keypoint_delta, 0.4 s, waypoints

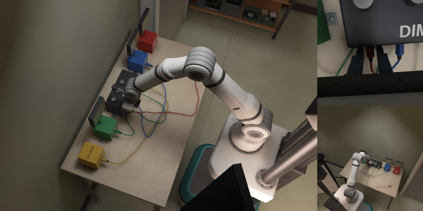R -103 1359 711, -16 99 6, 34 0 94, 23. Base. Camera 1416, 3 88 47, 100 -3 0

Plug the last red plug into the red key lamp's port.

R506492499497500496500500504
